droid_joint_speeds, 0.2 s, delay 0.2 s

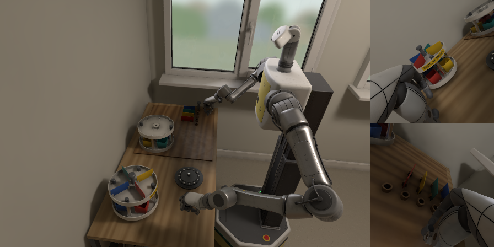R joints -20 68 -30 116 1 -43 78, 390 -482 52, 0 0 -100, 97 -26 0, 4, tips 16 36 134, 17 66 135, 7 47 76, -11 44 68. L joints -26 73 -14 120 26 -19 36, 440 475 150, 20 -5 -98, -94 27 -21, 12, tips 16 -31 122, 18 -72 124, 7 -47 80, -11 -43 71. Torso joints 809. Base. Camera 394 1145 1129, 9 -80 -59, -99 -12 2

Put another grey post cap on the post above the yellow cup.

[0.57, -0.15, -0.26, 0.26, 0.21, -0.59, -0.17, 1.00, 0.001, -0.001, 0.000, 0.000, 0.000, 0.000, 0.000, 0.001, -0.013, 0.000, 0.005, -0.014, -0.01, 0.00, 0.01, 0.00, 0.00, 0.00, 0.00, 0.89, 0.000, 0.000, 0.000, 0.000, 0.000, 0.000, 0.000, 0.000, 0.000, 0.000, 0.000, 0.000, 0.000, 0.000, 0.000, 0.00]
